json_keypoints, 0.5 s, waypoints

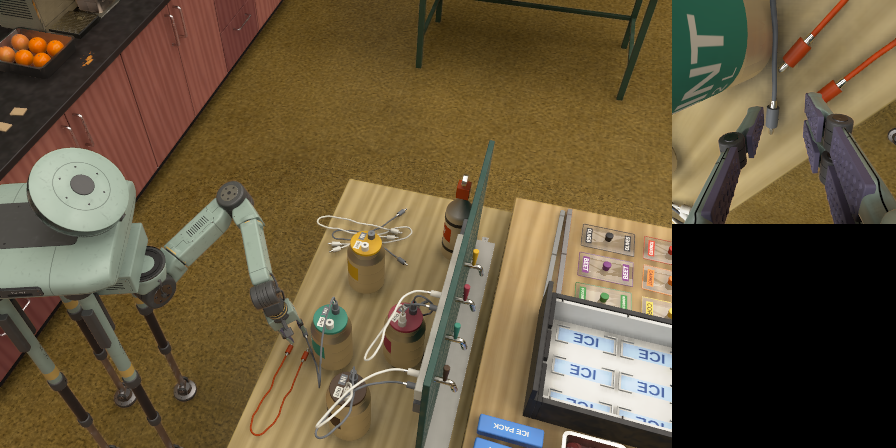R 650 -97 82, 26 10 -96, -90 -33 -28, 36. Base. Camera 802 -1212 1822, 0 67 -75, 100 -4 -4
{"arm": {"points": [618.0, -108.2, 197.6, 674.9, -87.4, 90.3, 624.4, -105.8, 74.5]}, "base": [0.0, 0.0, 0.000]}

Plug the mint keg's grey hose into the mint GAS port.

{"arm": {"points": [638.0, -80.4, 156.2, 690.7, -68.4, 46.5, 646.5, -78.3, 34.3]}, "base": [0.6, -0.2, 0.000]}
